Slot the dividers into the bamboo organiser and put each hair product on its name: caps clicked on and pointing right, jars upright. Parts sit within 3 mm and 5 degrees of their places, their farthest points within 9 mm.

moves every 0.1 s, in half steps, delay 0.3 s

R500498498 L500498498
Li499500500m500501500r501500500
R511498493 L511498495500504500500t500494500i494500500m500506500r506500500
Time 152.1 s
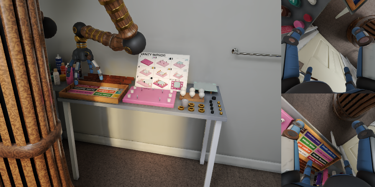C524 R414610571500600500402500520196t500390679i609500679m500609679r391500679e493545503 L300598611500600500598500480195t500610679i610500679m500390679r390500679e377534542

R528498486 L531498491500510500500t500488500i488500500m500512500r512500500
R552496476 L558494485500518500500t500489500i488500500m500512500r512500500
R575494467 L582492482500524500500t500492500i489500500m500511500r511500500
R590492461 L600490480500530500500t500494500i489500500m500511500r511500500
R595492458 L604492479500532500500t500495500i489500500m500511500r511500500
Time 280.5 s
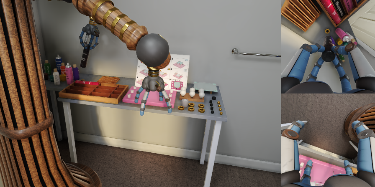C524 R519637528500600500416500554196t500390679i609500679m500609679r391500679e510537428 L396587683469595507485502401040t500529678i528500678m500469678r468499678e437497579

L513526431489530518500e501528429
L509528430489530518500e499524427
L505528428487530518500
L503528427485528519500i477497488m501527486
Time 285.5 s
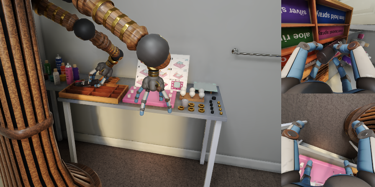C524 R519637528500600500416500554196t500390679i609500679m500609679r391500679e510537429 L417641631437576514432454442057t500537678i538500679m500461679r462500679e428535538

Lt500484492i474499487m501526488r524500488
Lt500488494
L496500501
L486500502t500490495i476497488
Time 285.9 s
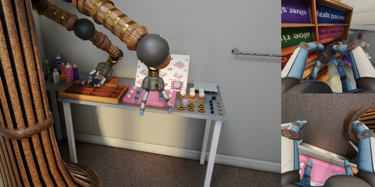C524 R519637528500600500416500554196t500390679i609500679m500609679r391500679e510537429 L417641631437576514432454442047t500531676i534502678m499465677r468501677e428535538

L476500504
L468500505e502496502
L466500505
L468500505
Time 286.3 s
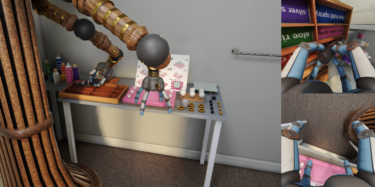C524 R519637528500600500416500554196t500390679i609500679m500609679r391500679e510537429 L417641631436576514432454442045t500530675i533502677m499465677r468501677e428535537

L471500507t500493497i482498492m501517492r518499492
L480500503t500497499i494499498m500506498r506500498
Lt500501500i501500500m500499500r499500500
Lt500501500i501500500r499500500
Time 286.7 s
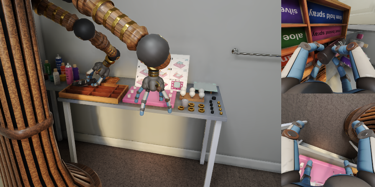C524 R519637528500600500416500555196t500390679i609500679m500609679r391500679e510537429 L411641632437576514432454442045t500530675i533502677m499465677r468501677e428535537

Lt500502500i501500500m500499500r498500500
Lt500503500i501500500m500499500r498500500
Lt500507501i506500500m500495500r492500501
Lt500513502i513499500m501488500r487499501
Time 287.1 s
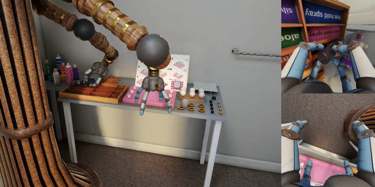C524 R519637528500600500416500554196t500390679i609500679m500609679r391500679e510537429 L408641633437576514432454442048t500531676i536502678m498463678r467501677e427535537

Lt500513502i514498500m501486500r488499501
Lt500509502i511498500m502488500
Li503499500m501497500
Lt500502501i499500501m501501501
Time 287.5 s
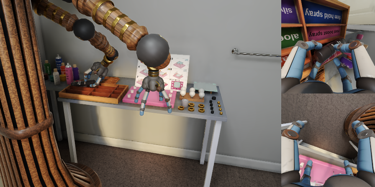C524 R519637528500600500416500554196t500390679i609500679m500609679r391500679e510537429 L408641633437576514432454442068t500541677i545501678m499454678r457501678e427535537

Lm501502501r499500500
L496498501i498500500m500502501
L492496501
L492496501i499500500m500501500
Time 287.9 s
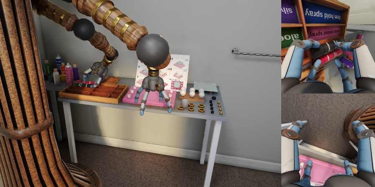C524 R519637528500600500416500554196t500390679i609500679m500609679r391500679e510537429 L408641633437576514432454442079t500548679i551500679m500449679r452500678e427535537

L492496501
L492496501
L492496499
L492496499
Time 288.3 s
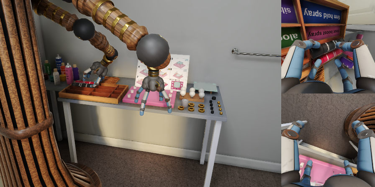C524 R519637528500600500416500554196t500390679i609500679m500609679r391500679e510537429 L407641633437576514432454442078t500548679i549500679m500451679r452500679e427535536

hold
L496498501
hold
hold
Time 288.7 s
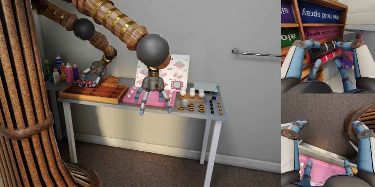C524 R519637528500600500416500554196t500390679i609500679m500609679r391500679e510537429 L406640633437576514432454442078t500548679i549500679m500451679r452500679e428535536

L514496496
L529494491
L541492490e505492505
L542494485e507490507
L525502476
L501512465
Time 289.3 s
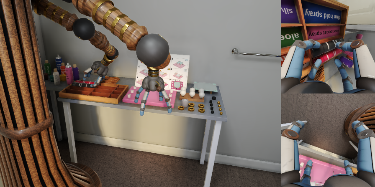C524 R519637528500600500416500554196t500390679i609500679m500609679r391500679e510537429 L410640633437576514432454442078t500548679i549500679m500451679r452500679e428535536

L487514468
L486510476
L486506488
L488502498
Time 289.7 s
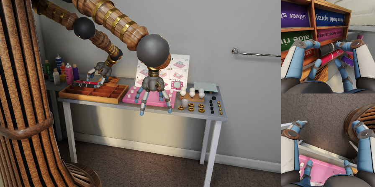C524 R519637528500600500416500554196t500390679i609500679m500609679r391500679e510537429 L415640628437576514432454442078t500548679i549500679m500451679r452500679e428534534

L490500502
hold
Lm499502500
hold
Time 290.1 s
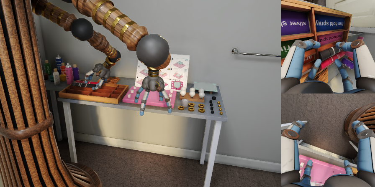C524 R519637528500600500416500555196t500390679i609500679m500609679r391500679e510537429 L413642625437576514432455442078t500548679i549500679m501450679r452500679e427535531

hold
hold
Lm498503499
hold
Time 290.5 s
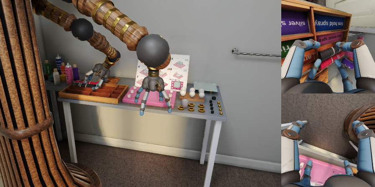C524 R519637528500600500416500554196t500390679i609500679m500609679r391500679e510537429 L413642625437576514432455443078t500548679i549500679m501450679r452500679e427534531

hold
hold
hold
L512494498
L524490498500498500500
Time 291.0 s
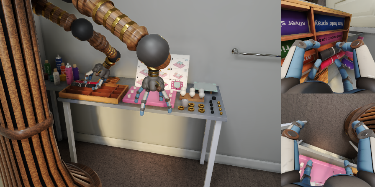C524 R519637528500600500416500554196t500390679i609500679m500609679r391500679e510537429 L413642625437576514432454443078t500548679i549500679m500451679r452500679e427535531

L519492507500492498500m500500501
L509498517500486498500m501499500
L502502524500484498500m501499500
L502504526500484500500
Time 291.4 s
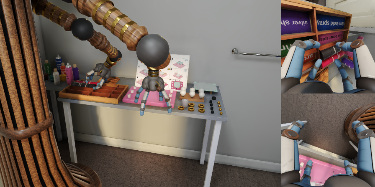C524 R519637528500600500416500554196t500390679i609500679m500609679r391500679e510537429 L416641625437576514432454442076t500548679i549500679m499453678r452500679e427534532

L500502526500484500500e507498558
L500502524500484500500
L499502522500486500500
L499502518500488500500
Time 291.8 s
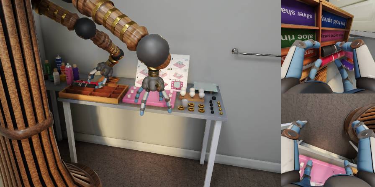C524 R519637528500600500416500554196t500390679i609500679m500609679r391500679e510537429 L417641628436577507438455436077t500548679i549500679m500452679r452500679e429534541

L494500513500492498500
L489500508
hold
L494500499500500500500m499499501
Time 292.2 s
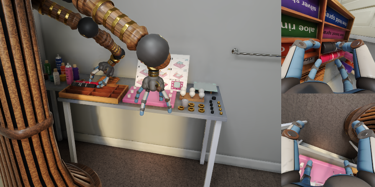C524 R519637528500600500416500554196t500390679i609500679m500609679r391500679e510537429 L418642634435576499447454428077t500548679i549500679m500452679r452500679e429534552

hold
hold
Lm498499500
hold
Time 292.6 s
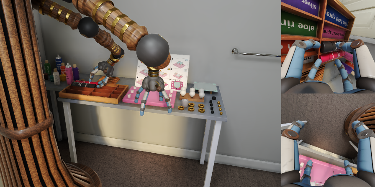C524 R519637528500600500416500555196t500390679i609500679m500609679r391500679e510537429 L417642635436577498448455428077t500548679i549500679m501452678r452500679e429534553

hold
hold
L496484499499498496500m498500501
L494470501500498490500
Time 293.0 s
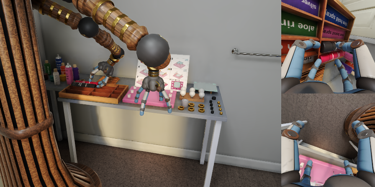C524 R519637528500600500416500554196t500390679i609500679m500609679r391500679e510537429 L417642635436577498448455428077t500548679i549500679m501451679r452500679e429534553

L486462502501498480500m497501500e521450480
L476464504499496470500m500501499
L466474505499496466500
L453486509501496465500m502500500
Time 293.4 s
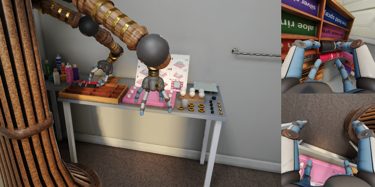C524 R519637528500600500416500554196t500390679i609500679m500609679r391500679e510537429 L417640635438578498447456428079t500548679i549500679m500450679r452500679e431531551

L441496513501496465500m501500500
L435504514499494466500
L433508515498494464500e507468560
L431510515498496464500e503478570
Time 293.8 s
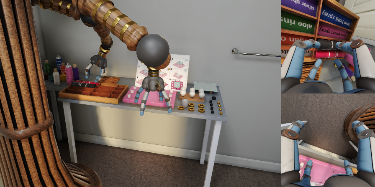C524 R519637528500600500416500554196t500390679i609500679m500609679r391500679e510537429 L410634636460592496439471426077t500548679i549500679m499451679r452500679e435518549

L431510515499496466500e496492580
L433510515499496466500
L433512513498496464500
L433514515498496464500
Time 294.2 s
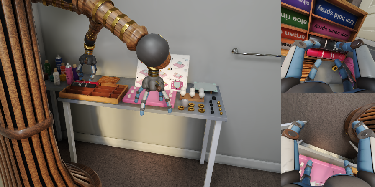C524 R519637528500600500416500554196t500390679i609500679m500609679r391500679e510537429 L399636639483598494437485424077t500548679i549500679m500451679r452500679e437512561

L439516514499496466500
L449520510497496468500e458536596
L466520505498496474500e463526577
L486518502499496482500
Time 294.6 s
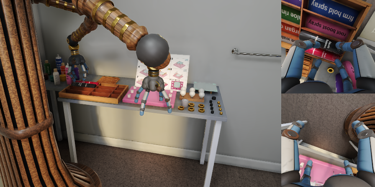C524 R519637528500600500416500554196t500390679i609500679m500609679r391500679e510537428 L384639643513599493438503422077t500548679i549500679m500451679r452500679e433516581

L498510498
L503504495
L508500497
L506498497
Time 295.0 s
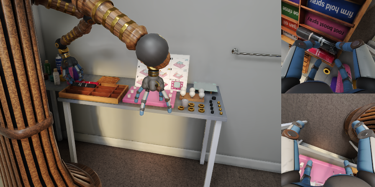C524 R519637528500600500416500554196t500390679i609500679m500609679r391500679e510537428 L378643645533594493442514420077t500548679i549500679m500451679r452500679e425522597

hold
L498500500
hold
hold
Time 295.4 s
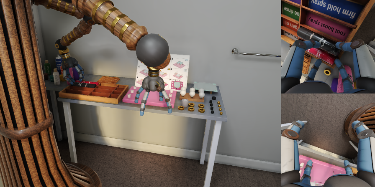C524 R519637528500600500416500555196t500390679i609500679m500609679r391500679e510537428 L379644644533594493442514420077t500548679i549500679m500451679r452500679e425522597

hold
hold
hold
hold
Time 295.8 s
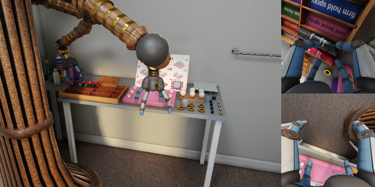C524 R519637528500600500416500554196t500390679i609500679m500609679r391500679e510537429 L379644644533594493442514420077t500548679i549500679m500451679r452500679e425522597

hold
L500500498
hold
hold
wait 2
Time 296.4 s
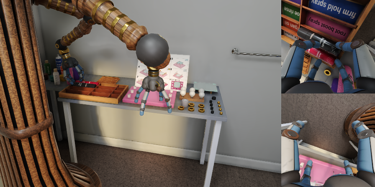C524 R519637528500600500416500554196t500390679i609500679m500609679r391500679e510537428 L379644644533594493442514420077t500548679i549500679m500451679r451500679e426522596

hold
Lr501499501
hold
hold
Lr501500500
hold
L498500500r500500499
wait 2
L487496494
L476492488
L480498479
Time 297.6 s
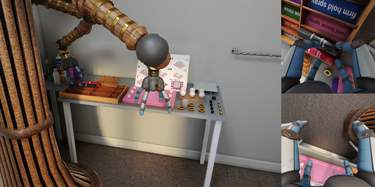C524 R519637528500600500416500554196t500390679i609500679m500609679r391500679e510537428 L379644644533594493442514420077t500548679i549500679m500451679r451500679e426522596

L494504473
L503504479
L507502491
hold
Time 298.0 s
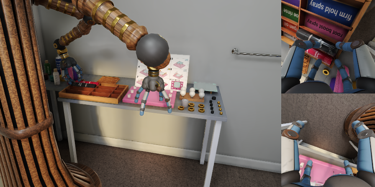C524 R519637528500600500416500554196t500390679i609500679m500609679r391500679e510537428 L377643642533594493442514420077t500548679i549500679m500451679r451500679e425523596

L500500498
hold
hold
hold
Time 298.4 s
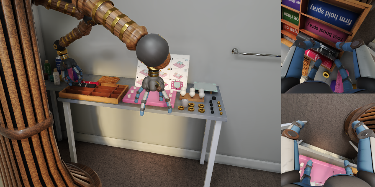C524 R519637528500600500416500554196t500390679i609500679m500609679r391500679e510537428 L378644639533594493442514420077t500548679i549500679m500451679r451500679e426523594

hold
hold
L492482501e501486508
L486460502498498500500e504474512
L486436502496492503500e513456504
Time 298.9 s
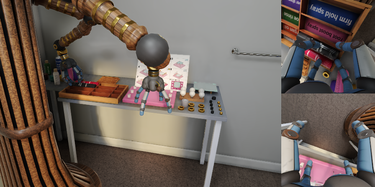C524 R519637528500600500416500554196t500390679i609500679m500609679r391500679e510537429 L378644639533594493442514420077t500548679i549500679m500451679r451500679e426523593

L484418501495484507500e518436501
L473410498493478509500e520428501
L455414495494474511500t500497500i497500500m500503500r502500500e511440506
L428438493494472513500t500498499i497500499m500503499e497464523
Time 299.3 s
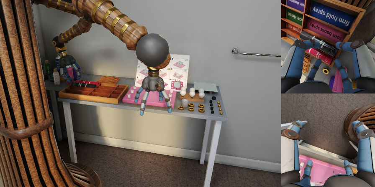C524 R519637528500600500416500554196t500390679i609500679m500609679r391500679e510537428 L376636639532594493444513418077t500548679i549500679m500451679r451500679e428518595

L407466490494470513500t500491498i488500497m500512497r512500497
L399492490494474511500t500498500i497500500m500502500r503500500
L397510490495478509500t500494499i492500498m500508498r508500498
L396520494497478509500t500503501i503500502m500497502r497500502e459540559
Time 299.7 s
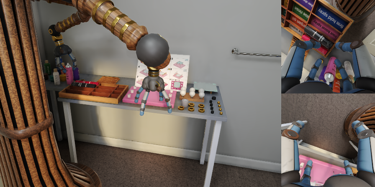C524 R519637528500600500416500554196t500390679i609500679m500609679r391500679e510537429 L369620638526596494458506410075t500547679i548500679m500452679r452500679e430505597

L399522502497478509500i503500501e453538562
L401524512498478511500e447538561
L400524520498476511500
L405522529500476510500m500499500
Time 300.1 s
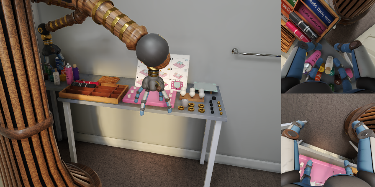C524 R519637528500600500416500554196t500390679i609500679m500609679r391500679e510537429 L344619637519598496478500402062t500541678i540500677m500460677r459500677e422512610

L409524539500478510500e443528551
L415524550500478510500e441522552
L418522559502478510500e443518547
L421522561501478508500e442518544
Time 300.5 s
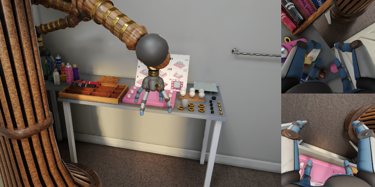C524 R519637528500600500416500554196t500390679i609500679m500609679r391500679e509537428 L322625641513599497496497400069t500544679i544500679m500456679r456500679e409521624

L425524564501478508500e443514539
L431528562502480510500e446516533
L438530554504480510500e453516526
L457532537503484508500e468516515
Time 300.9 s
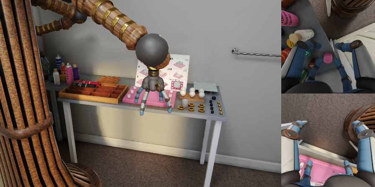C524 R519637528500600500416500554196t500390679i609500679m500609679r391500679e509537428 L306629652508600498511497401069t500544679i544500679m500456679r456500679e394526636

L479528522503490506500
L493518507503494504500
hold
hold
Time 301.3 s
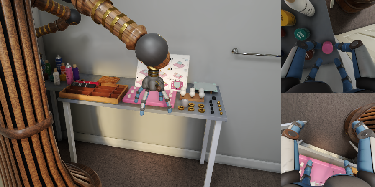C524 R519637528500600500416500554196t500390679i609500679m500609679r391500679e509537428 L291637665502600499528498404069t500544679i544500679m500456679r456500679e383529642

hold
L498500500
hold
hold
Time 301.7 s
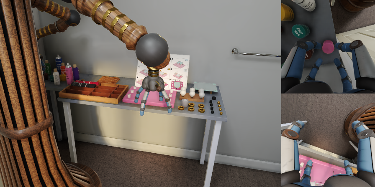C524 R519637528500600500416500554196t500390679i609500679m500609679r391500679e510537428 L290639666500600500530500405069t500544679i544500679m500456679r456500679e383530642

hold
L498516498
L500534498
L500542498
L498542498e489518496
L498538498e489516498
